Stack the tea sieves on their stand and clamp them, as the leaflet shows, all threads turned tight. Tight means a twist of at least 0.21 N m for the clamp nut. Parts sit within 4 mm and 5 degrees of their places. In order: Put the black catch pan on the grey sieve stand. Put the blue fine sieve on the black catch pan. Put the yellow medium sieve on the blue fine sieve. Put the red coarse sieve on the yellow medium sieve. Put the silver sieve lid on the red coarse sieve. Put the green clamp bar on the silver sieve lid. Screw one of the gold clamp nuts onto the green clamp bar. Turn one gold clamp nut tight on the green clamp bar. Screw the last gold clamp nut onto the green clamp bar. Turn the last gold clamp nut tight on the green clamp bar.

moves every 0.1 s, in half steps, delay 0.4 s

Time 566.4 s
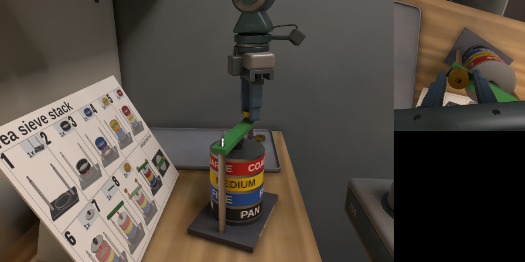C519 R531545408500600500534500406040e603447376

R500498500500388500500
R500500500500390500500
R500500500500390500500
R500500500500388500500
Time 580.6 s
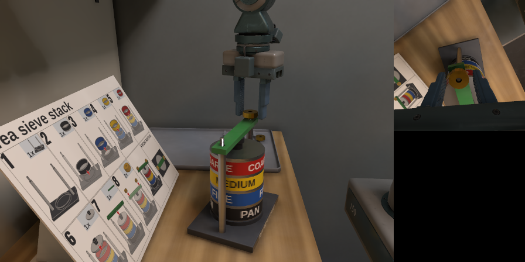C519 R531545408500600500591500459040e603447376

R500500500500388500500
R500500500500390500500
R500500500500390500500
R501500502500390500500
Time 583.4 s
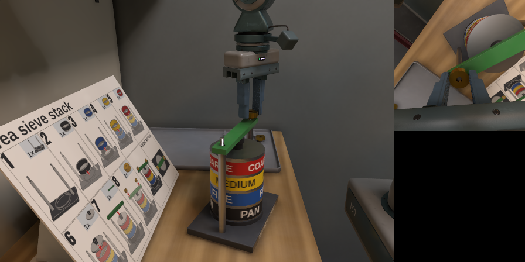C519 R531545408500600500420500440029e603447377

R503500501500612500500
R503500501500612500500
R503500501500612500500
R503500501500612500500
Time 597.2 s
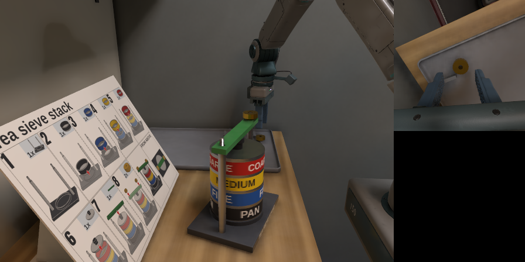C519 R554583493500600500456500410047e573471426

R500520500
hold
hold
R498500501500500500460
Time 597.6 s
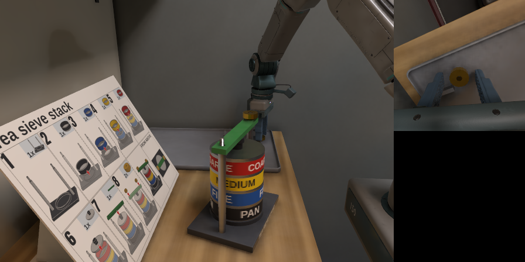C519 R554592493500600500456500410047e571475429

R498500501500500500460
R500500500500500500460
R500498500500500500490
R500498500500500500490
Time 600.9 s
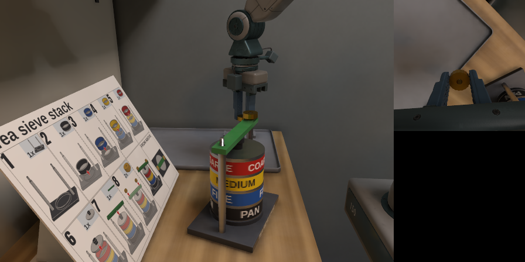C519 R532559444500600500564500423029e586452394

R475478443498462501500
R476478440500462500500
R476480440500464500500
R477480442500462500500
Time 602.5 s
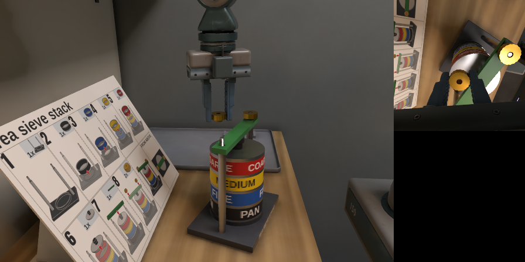C519 R513542395500600500597500523029e592449380

R494498459500476500500
R496500474500484500500
R499500487500492500500
R500500496
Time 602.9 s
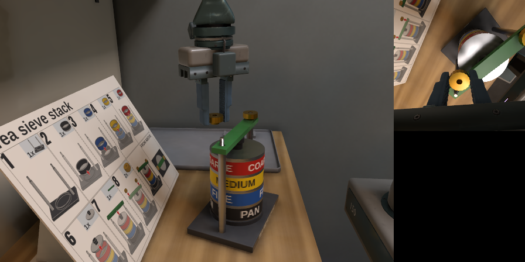C519 R511540383500600500588500547029e592449378

hold
hold
R505500490
R514502480
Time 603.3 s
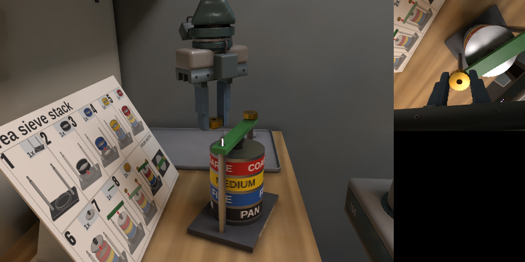C519 R511540379500600500584500554029e592449377

R517504478
R513504483
R507506489
R503508493
R502510499
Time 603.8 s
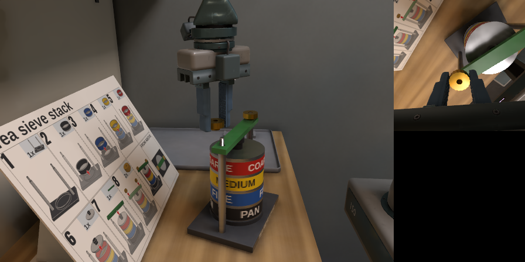C519 R512541377500600500584500554029e594449376

R500508500
R500508500
R500508500
R500506500
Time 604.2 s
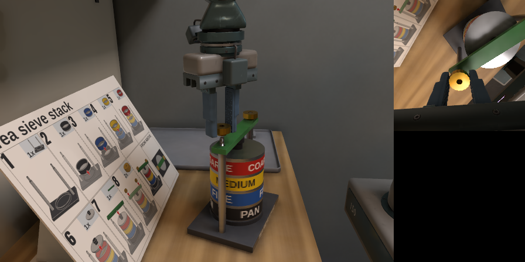C519 R514542374500600500584500554029e594449376

hold
hold
R500502500
R500504500
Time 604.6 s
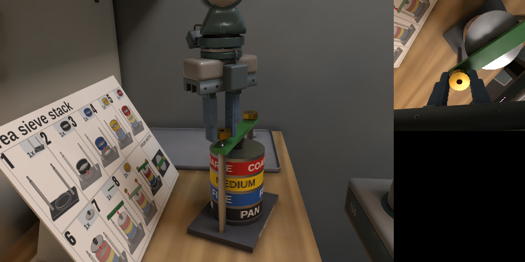C519 R514544375500600500584500554029e593449376

R500506500
R500508500500504500500
R500506500498536501500
R500504500500570500500
R500504500500588500500
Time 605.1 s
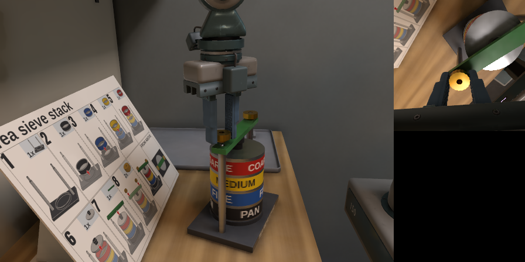C519 R514545374500600500584500554029e593449376

R500504500500594500500
R500504500499594498500
R499504498500594500500
R497504499500592500500
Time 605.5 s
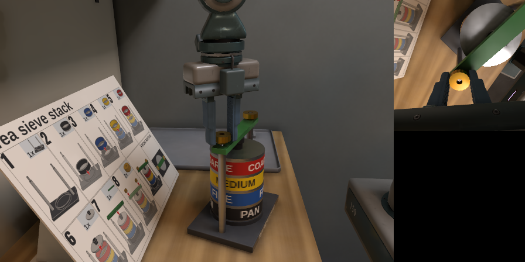C519 R514545375500600500597500524029e593449376

R497502499500586500500
R497502499500556500500
hold
R497502499498506501500
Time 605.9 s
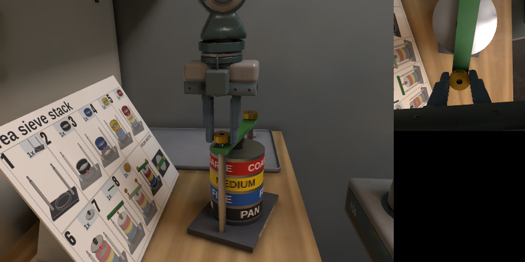C519 R514545375500600500591500458029e592449376

hold
R497502499500500500500
hold
hold
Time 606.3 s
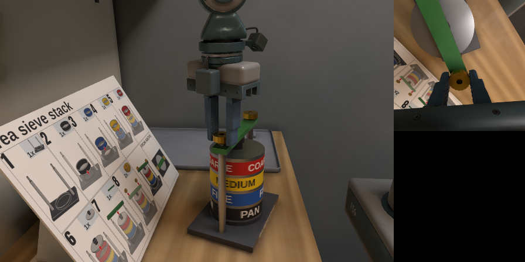C519 R514545374500600500573500431029e593449376

R497504499500500500511
hold
hold
hold
R501498502500492500500
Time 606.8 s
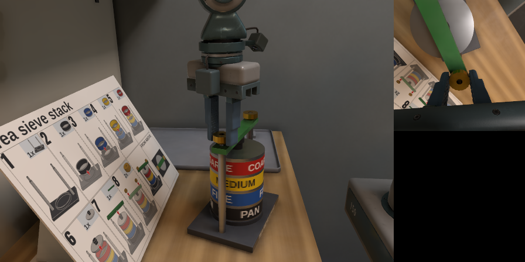C519 R514545374500600500572500431029e593449376

R501498502500456500500
R500498500498416501500
R500500500498394501500
R500500500501390502500
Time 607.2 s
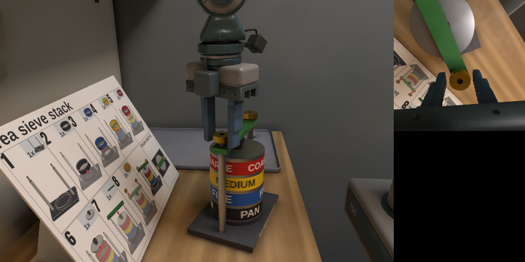C519 R514546374500600500572500431040e592449376

R500500500501388502500
R500498500500388500500
R500500500500390500500
R500500500500390500500
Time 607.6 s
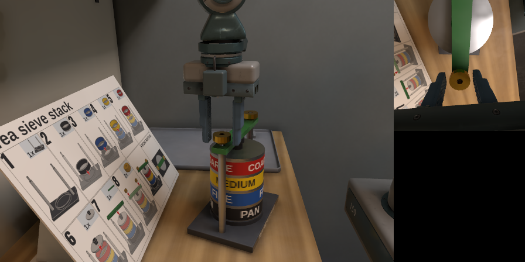C519 R514546374500600500599500484040e593449376

R500500500500388500500
R500498500500388500500
R501500502500390500500
R501500502500390500500
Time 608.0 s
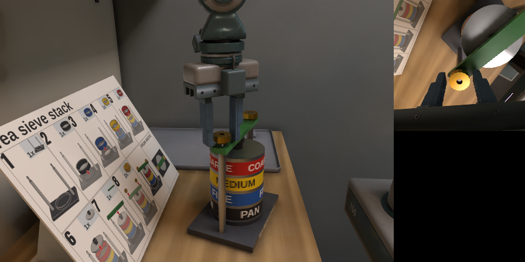C519 R514546374500600500580500560040e593449376

R500500500500390500500
R500500500500388500500
R500498500500388500500
R500498500498390501500
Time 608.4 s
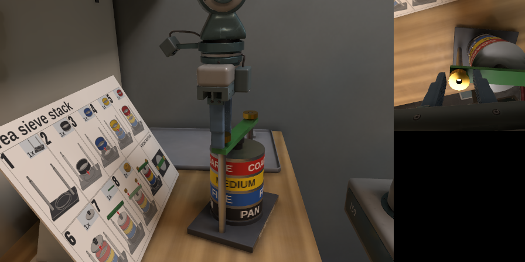C519 R514545375500600500512500599040e593449376

R500500500498390501500
R502500499501390502500
R502500499501388502500e502500508
R500498500500388500500
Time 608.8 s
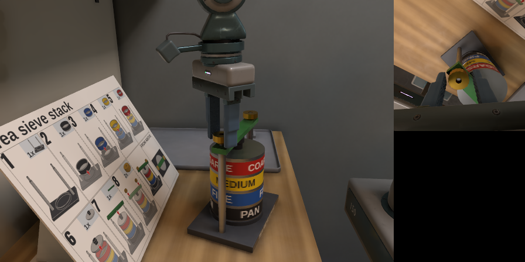C519 R514545375500600500436500577040e592449377

R499500503500390500500
R500500500499390503500
R502500499499390503500
R500498500500388500500
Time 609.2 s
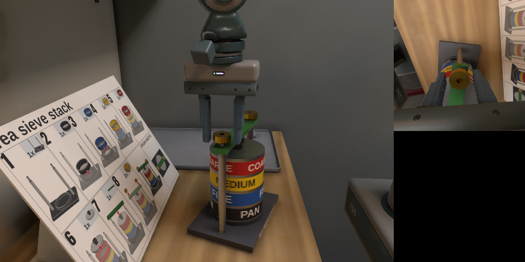C519 R514545374500600500400500507040e593449378

R500498500500388500500
R500500500500396500500
R501500502501434502500
R500500500
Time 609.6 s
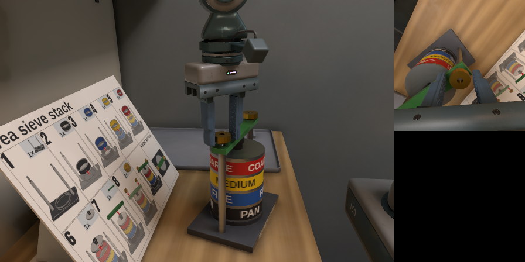C519 R514545374500600500425500433040e593449378

R500500500500496500500
R500500500500500500460
hold
hold
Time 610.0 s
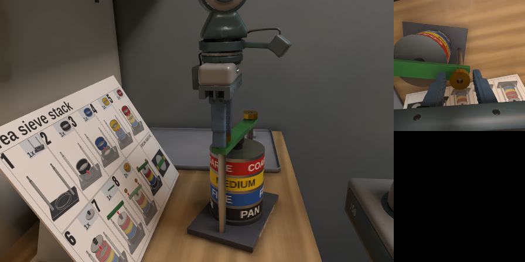C519 R514545375500600500476500403040e593449378

hold
R501500502500508500500
R501500502500546500500
R501500502499586498500
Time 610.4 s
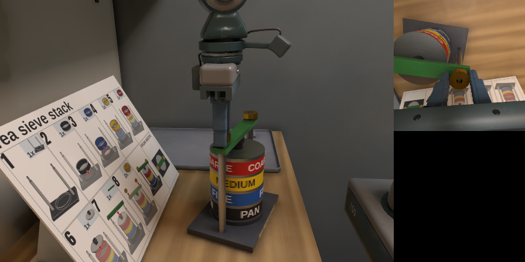C519 R514545374500600500476500403029e593449378

R501500502499606498500
R501500502500612500500
R501500502500612500500
R501500502499612498500
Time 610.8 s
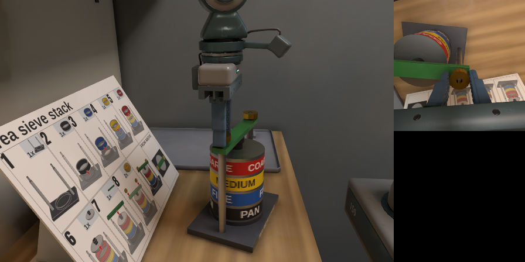C519 R514545374500600500456500410029e593449378

R501500502499612498500
R501500502501612497500
R501500502501612497500
R501500502501610497500
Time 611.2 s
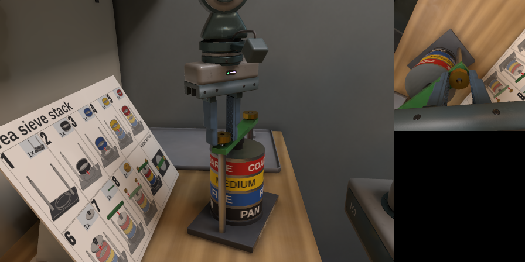C519 R514545374500600500405500469029e593449378

R501500502499610498500
R501500502499612498500
R501500502499612498500
R501500502499610498500
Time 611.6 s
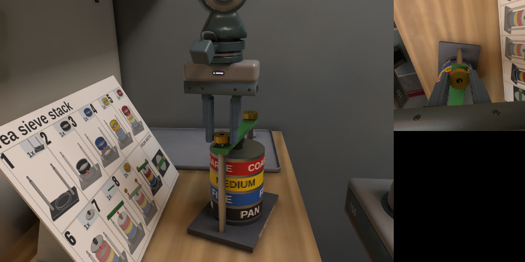C519 R514545374500600500412500547029e593449377

R501500502499610498500
R501500502499612498500
R503500501499612498500
R503500501499612498500
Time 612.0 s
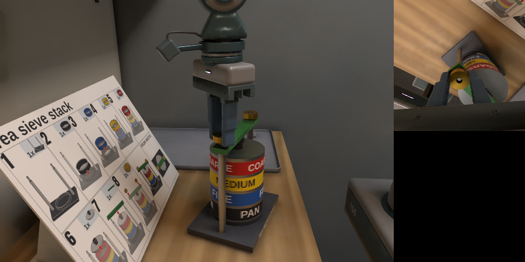C519 R514545374500600500473500596029e593449377

R501500502499610498500
R501500502499610498500
R501500502500612500500
R501500502502612499500
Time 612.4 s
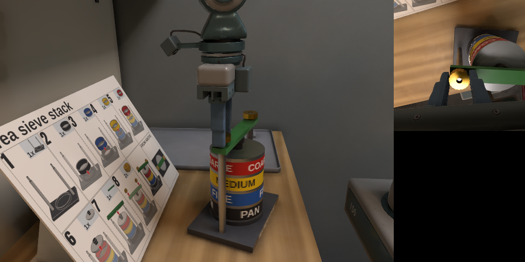C519 R514545374500600500551500586029e593449376

R501500502502610499500
R501500502500610500500
R501500502499612498500
R501500502499604498500
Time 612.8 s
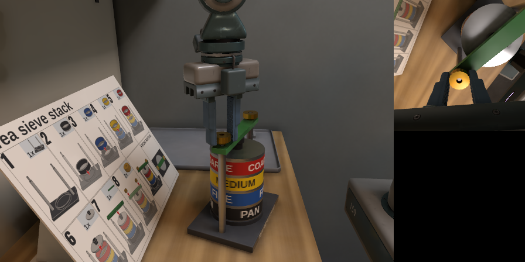C519 R514545374500600500597500523029e593449376

R501500502500566500500
R501500502500526500500
hold
hold
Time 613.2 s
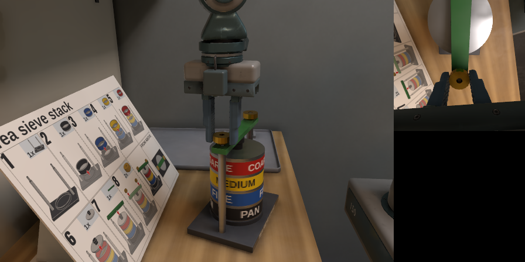C519 R514545374500600500584500446029e593449376

R501500502500500500511
hold
hold
hold
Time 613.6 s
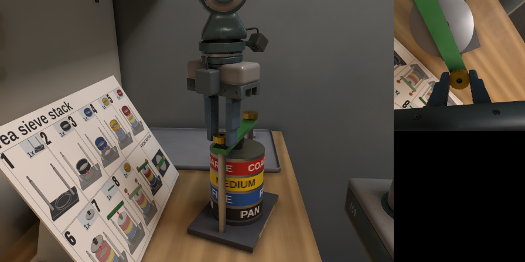C519 R514545374500600500572500430029e593449376

R499500498500492500500
R500500500500454500500
R500500500500414500500
R500500500500392500500
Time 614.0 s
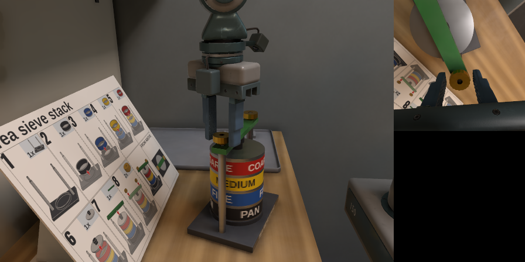C519 R514545375500600500572500430040e593449376

R500500500500388500500
R500500500500390500500
R500498500500390500500
R500498500500388500500
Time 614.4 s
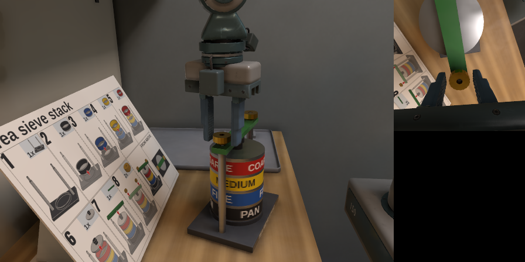C519 R514545374500600500594500465040e593449376

R500500500500388500500
R500500500500390500500
R500500500498390501500
R500500500498390501500
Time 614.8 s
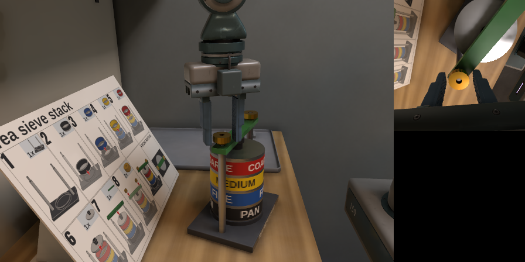C519 R514545374500600500590500543040e593449376

R500500500501390502500
R500500500501388502500
R500500500500388500500e501500509
R501500502500390500500
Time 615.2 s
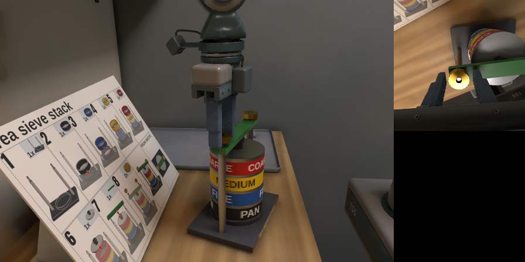C519 R514545374500600499531501595040e593449376

R501500502500390500500
R501498497500388500500
R500498500500390500500
R501500502500390500500
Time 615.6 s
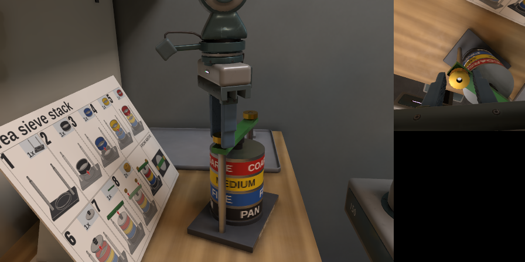C519 R514545374500600500453500588040e593449377

R500500500499388503500
R500500500499388503500
R500500500500390500500
R500500500500390500500
